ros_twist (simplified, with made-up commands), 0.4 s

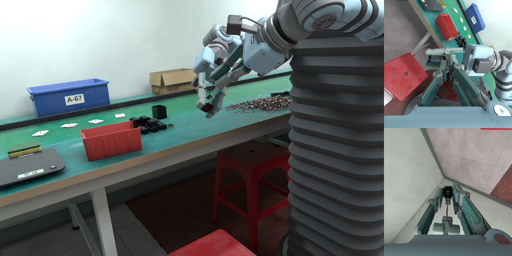R 568 -22 936, 60 58 -56, -78 25 -57, 20. L 540 -1 986, 13 -85 -52, -54 -50 68, 3. Camera 920 484 1068, -50 -82 -29, -84 54 -8

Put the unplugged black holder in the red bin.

right_twist: {linear: {x: 0.003, y: -0.010, z: -0.007}, angular: {x: 0.00, y: 0.00, z: 0.00}}
right_gripper: {position: 0.000}
left_twist: {linear: {x: -0.001, y: 0.000, z: 0.004}, angular: {x: 0.00, y: 0.00, z: 0.00}}
left_gripper: {position: 0.000}
